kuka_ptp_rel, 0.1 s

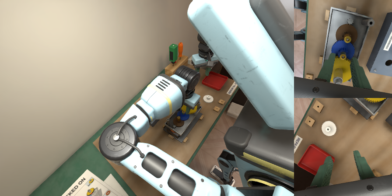R joints 129 52 -95 123 -79 91 -69, 410 -214 186, 0 0 -100, 65 76 0, 44. L joints 121 16 -91 113 95 -88 6, 380 5 151, 1 0 -100, 100 -1 1, 32. Torso joints 421. Base. Camera 210 320 706, 51 -37 -78, -74 -65 -17

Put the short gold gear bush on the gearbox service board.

L: PTP_REL {A1 -0.55, A2 -0.02, A3 -0.48, A4 0.06, A5 -0.74, A6 0.37, A7 0.07}
